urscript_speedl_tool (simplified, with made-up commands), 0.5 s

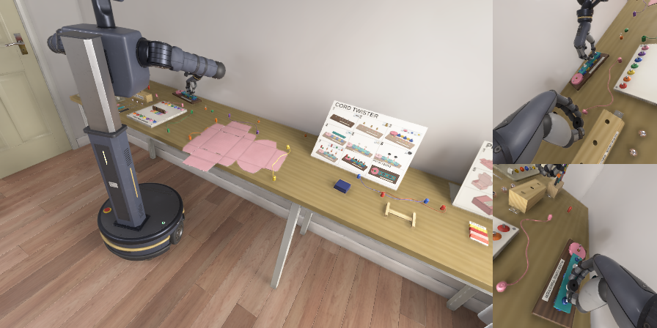R -340 665 1733, 1 100 0, -70 1 72, 17, tips 15 33 123, 24 65 125, 6 64 125, -10 40 63, -21 39 57. L -660 590 1708, 1 100 0, -84 1 -54, 19, tips 15 -30 125, 24 -63 125, 6 -64 126, -9 -41 62, -21 -39 57. Base. Camera 723, 5 59 81, 100 -8 0

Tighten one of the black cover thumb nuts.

right: speedl(in_tool([0.006, 0.000, 0.000, 0.00, 0.01, 1.37]), a=5)
right: rq_move(252)
right: set_thumb([0.000, 0.000, 0.000])
right: set_index([0.000, -0.004, 0.000])
right: set_middle([0.001, -0.004, -0.001])
right: set_ring([0.000, -0.001, -0.010])
right: set_little([0.000, 0.000, -0.007])
left: speedl(in_tool([0.000, 0.000, 0.000, 0.00, 0.00, 0.00]), a=5)
left: rq_move(245)
left: set_thumb([0.000, 0.000, 0.000])
left: set_index([0.000, 0.000, 0.000])
left: set_middle([0.000, 0.000, 0.000])
left: set_ring([0.000, 0.000, 0.000])
left: set_little([0.000, 0.000, 0.000])
set_base([0.000, 0.000, 0.000])
